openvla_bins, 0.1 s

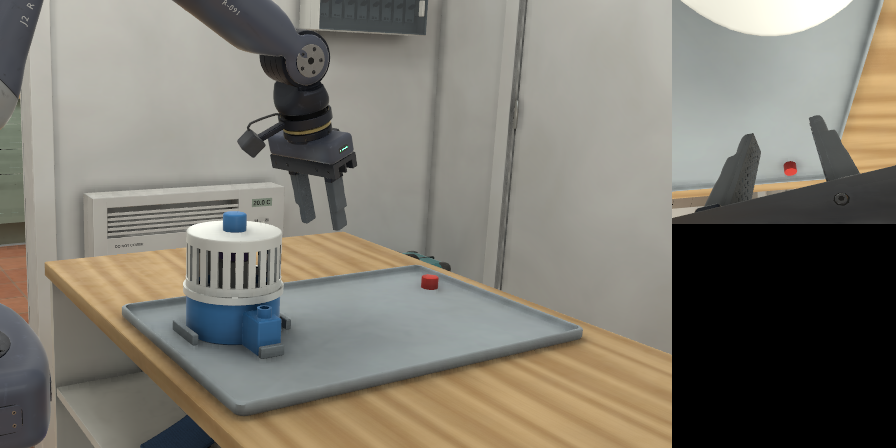R -18 -11 1115, 15 88 44, -77 -18 61, 45. Base. Camera 369, 4 -98 -21

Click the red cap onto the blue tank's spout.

142 134 140 131 122 124 105 128 128 128
